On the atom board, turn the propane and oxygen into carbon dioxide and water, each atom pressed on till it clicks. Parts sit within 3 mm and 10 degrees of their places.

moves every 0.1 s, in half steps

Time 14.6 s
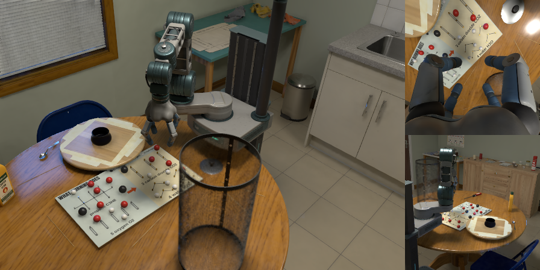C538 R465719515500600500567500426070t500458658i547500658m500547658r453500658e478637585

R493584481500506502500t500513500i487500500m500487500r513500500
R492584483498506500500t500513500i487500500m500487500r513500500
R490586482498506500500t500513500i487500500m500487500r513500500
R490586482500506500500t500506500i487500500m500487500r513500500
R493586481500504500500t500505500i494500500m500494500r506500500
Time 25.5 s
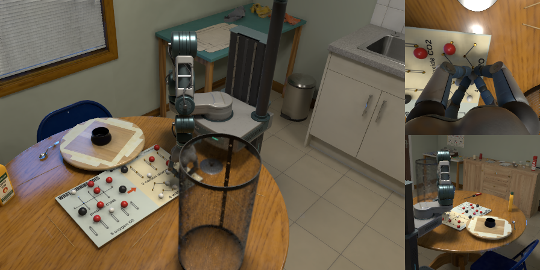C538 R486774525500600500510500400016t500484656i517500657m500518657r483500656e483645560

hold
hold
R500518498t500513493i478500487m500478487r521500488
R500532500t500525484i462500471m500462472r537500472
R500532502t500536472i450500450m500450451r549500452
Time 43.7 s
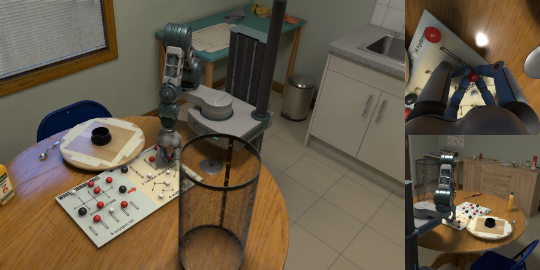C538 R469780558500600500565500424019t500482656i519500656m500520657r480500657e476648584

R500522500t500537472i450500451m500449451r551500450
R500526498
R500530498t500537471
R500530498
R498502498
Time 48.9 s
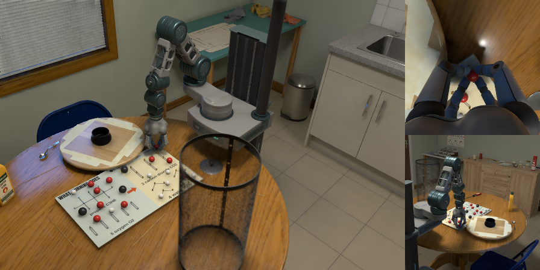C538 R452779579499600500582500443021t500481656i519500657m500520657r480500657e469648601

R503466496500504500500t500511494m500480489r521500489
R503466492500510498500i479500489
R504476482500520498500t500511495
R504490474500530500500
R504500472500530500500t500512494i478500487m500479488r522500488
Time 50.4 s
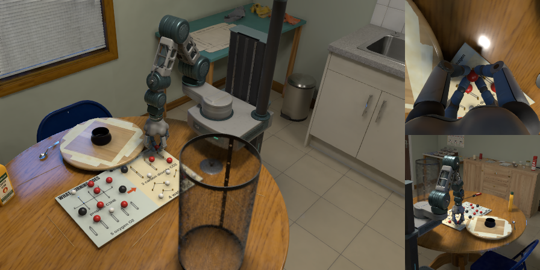C538 R453777573500600500565500424020t500481655i519500657m500520657r480500657e471646600

R502526500i459500468m500460469r541500469
R500520500
R500522500
R498524500
R500526500t500525484m500460470r541500469
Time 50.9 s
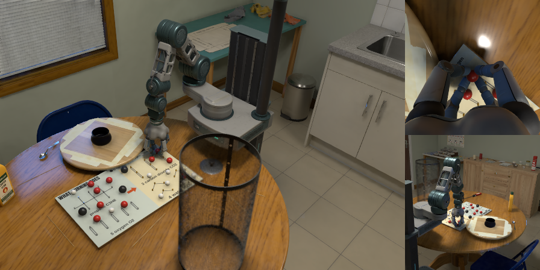C538 R454782573500600500565500424020t500481655i519500657m500520656r480500656e469650596

R498532500t500529480i455500462m500456464r545500463
Rt500532477i452500456m500453458r549500457
R498522498t500535474i449500451m500450452r551500451
R498508498
R498498500i449500450
R498496498
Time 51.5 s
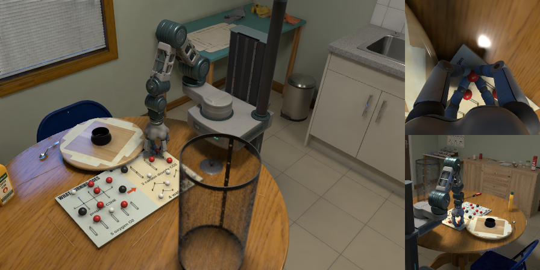C538 R454782573500600500565500424019t500481655i519500656m500519656r480500656e469650596

R498496498
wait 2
Rt500519489i469500480m500469480r531500480
Rt500501500i501500500m500501500r501500500
Rt500498500i502500500m500502500r498500500
Rt500498500i502500500m500502500r497500500
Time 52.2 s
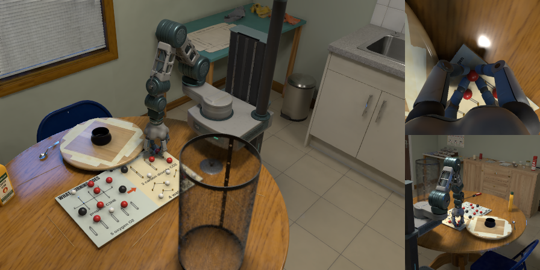C538 R454782573500600500565500424025t500479656i522500657m500522657r478500657e469650596

Rt500499499
R500498500
R500492500i499500499
R500480500
R500468498500502500500
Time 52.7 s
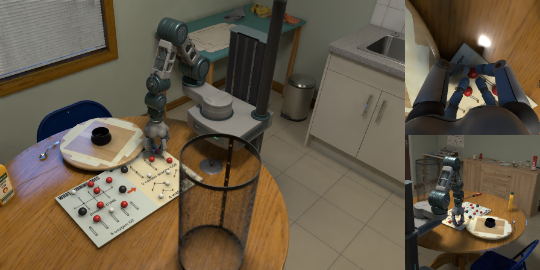C538 R453778573500600500565500424026t500478655i522500656m500522657r477500657e470648597

R497464492t500500501i502500500m500502500r499500500
R491470475500504500500t500496501i505500500m500504500r496500500
R483482451500508500500t500495502i505500501m500505501
R480494439500510500500i504500501r497500501
R482504441500510500500r498500501
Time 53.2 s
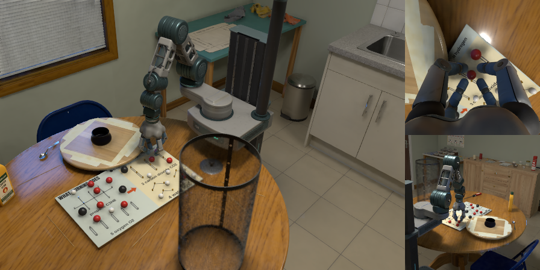C538 R450773562500600500560500420034t500473657i527500657m500527657r473500657e470646596

R487506460500508500500
R495504481t500499500
R499500496
hold
hold
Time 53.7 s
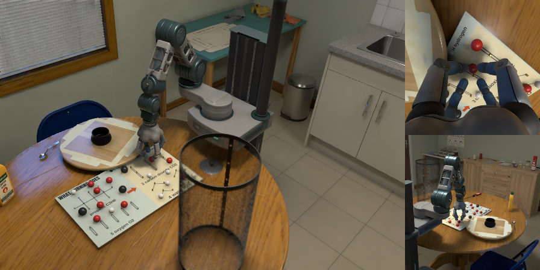C538 R449774559500600500558500418036t500472657i527500657m500527657r472500658e468648592

R500516500e499510496
R500530500e494520487
R500534500
R500530500t500505500i495500500m500495500r505500500
R500520500t500510500
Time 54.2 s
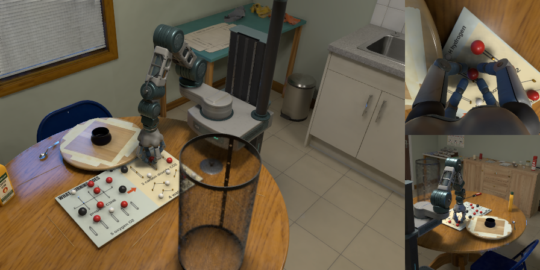C538 R449780559500600500558500418035t500473657i527500657m500527658r473500658e466652589

Rt500506501i495500500m500495500r505500500
R500502500t500504500i495500500m500495500r506500500
Rt500499500i495500500m500499500r505500500
Rt500508496i490500495m500489495r510500495
R500500500t500515493i480500489m500479489r520500489
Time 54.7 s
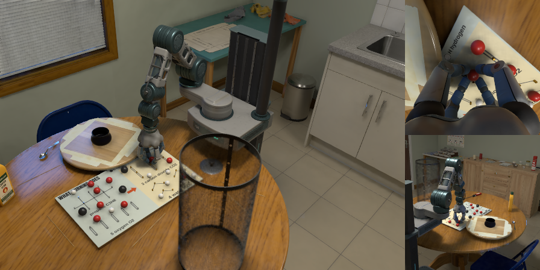C538 R449781558500600500558500418023t500480657i521500658m500522658r480500658e466653588

R500488500t500520489i471500482m500470482r528500482
R500472500
R496464501500504500500
R488464502500510500500t500513494i480500489m500479489r519500490
R475476503500522500500t500512494i481500489m500480489r518500490
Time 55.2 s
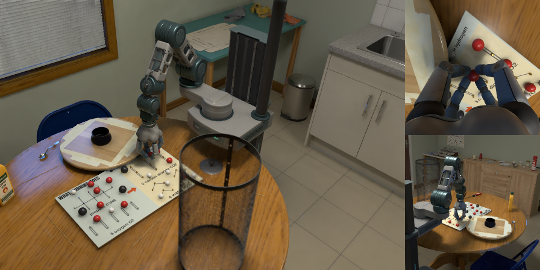C538 R447774559499600499553500415021t500481656i521500657m500521657r481500657e468649593

R467490503500530498500
R467500503500530498500
R471504504500524500500
R484502502500514502500
hold
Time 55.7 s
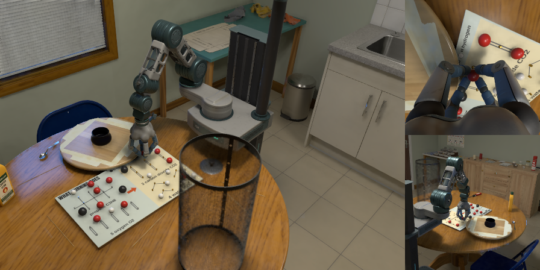C538 R440774560500600500535500406021t500481656i521500657m500521657r480500657e464649594

hold
R500500500
R500504500t500515492i476500487m500475486r523500487
R500518500t500524485i464500475m500463474r535500475
R500530502t500527483i460500471m500459470r539500471
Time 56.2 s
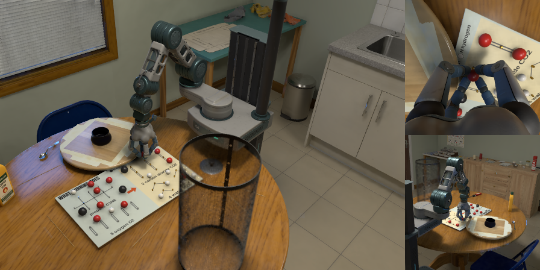C538 R440776560500600500535500406020t500482656i520500656m500521657r481500656e464650593

R500530502t500527483i460500470m500459469r539500470
R500522500
R500520500m500459469
R500522500e497520493
R500522500e497518493
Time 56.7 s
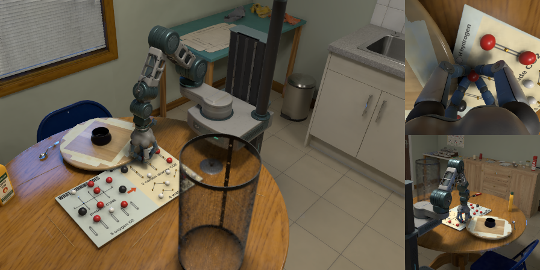C538 R440782560500600500535500406020t500482656i520500656m500521656r481500656e462654590

R500526500t500529481i458500467m500457467r541500467
Rt500532477i454500461m500453461r545500461
Rt500535474i451500455m500450455r548500455
R498512498t500536472i450500452m500449451r550500452
R498502498
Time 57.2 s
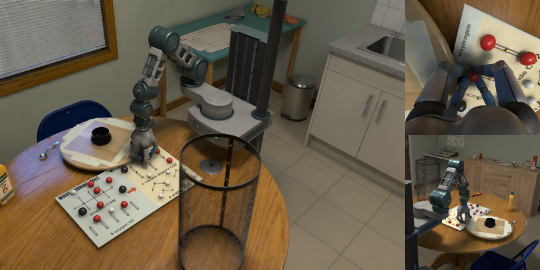C538 R440782560500600499535500406019t500482656i520500656m500520656r481500656e462655590

R500498498
R500496498
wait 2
Rt500520488i469500480m500469480r530500480
Rt500501500i500500501m500501500r499500500
R498496498t500498500i502500500m500502500r498500500
Rt500497500i503500500m500503500r497500500
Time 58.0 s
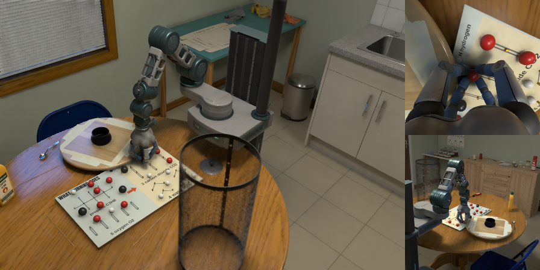C538 R440781560500600500535500406025t500479656i523500657m500523657r479500657e462654590

Ri502500499
R500498500
Ri500500499
hold
R500494500
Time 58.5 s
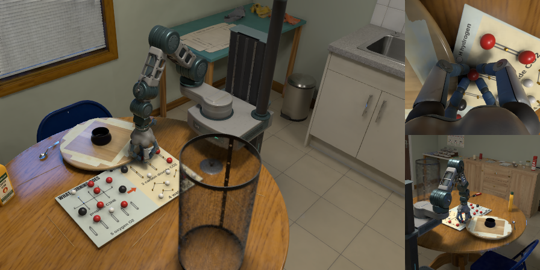C538 R440781560499600499535500406027t500478656i524500656m500524657r478500656e462654590

R500480500
R498470498
R495464491t500498501i501500501m500501501r498500501
R487470478t500493501i505500501m500505501r493500501
R476482456500502498500t500493501
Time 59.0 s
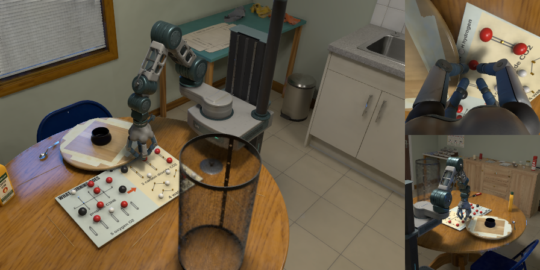C538 R438773556500600499535500406033t500474657i526500657m500526657r474500657e464650592

R465492436
R453496419502502500500t500497500i502500500m500502500
R448494410500504502500e471532447
R448496408i501500500m500501500r499500500
R448496410500502500500
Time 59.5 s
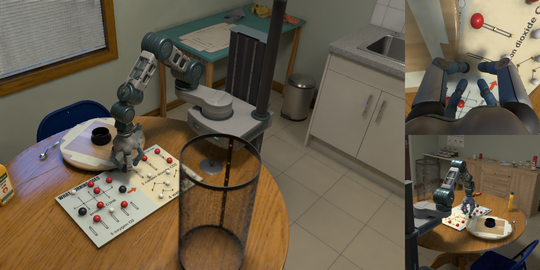C538 R425772534500600500532500405040t500470657i529500657m500529658r471500657e456657580

R446498408500502500500
R446500408500504502500
R448500410
R448500408498502502500
R446502408498502500500e469554435
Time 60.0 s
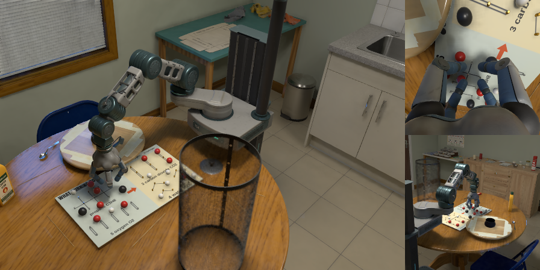C538 R411772510500600500530500405041t500470657i530500657m500530658r470500657e447667562

R446504408500504500500e473560434
R446504408500504502500e476560426
R447504406e479568422
R446506408498502502500
R453506419498504502500
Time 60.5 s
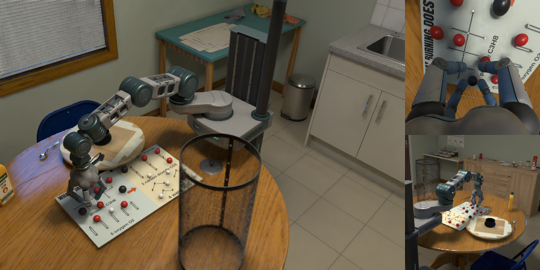C538 R396773486501600500527500404041t500470657i530500657m500530658r470500657e440686542

R463504436
R477502460
hold
hold
R498500502
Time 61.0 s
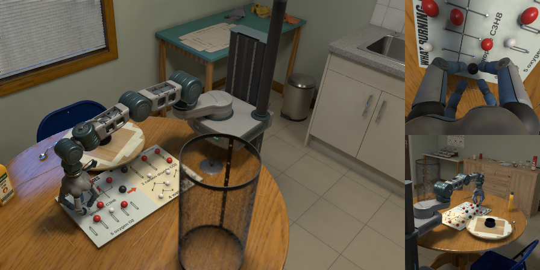C538 R392773479500600500526500404041t500470657i530500657m500530658r470500657e439696532

hold
R500508498
R500520500
R500530500
R498532500
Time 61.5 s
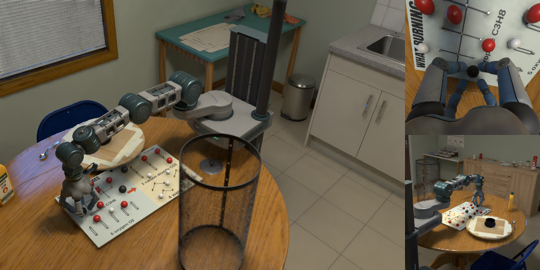C538 R392778479500600500526500404041t500470657i530500657m500530658r470500657e439698532

R500524500t500510500i490500500m500495500r510500500
R500514500
Rt500506500i496500500m500495500r505500500
R500502500t500503500i499500500m500495500r501500500
Rt500499500m500495500
Rt500507497i488500495m500490496r512500495
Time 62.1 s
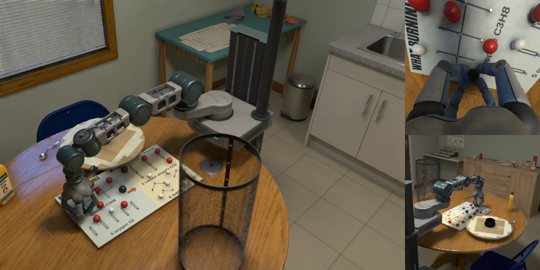C538 R392781479500600500526500404028t500477658i524500658m500524658r476500658e439700531

R500494500t500514493i477500489m500480489r523500488
R500482500t500520489i470500482m500472482r531500482
R501468504t500519490i471500483m500472483
R507460509m500473484
R515468522500502500500e498456530
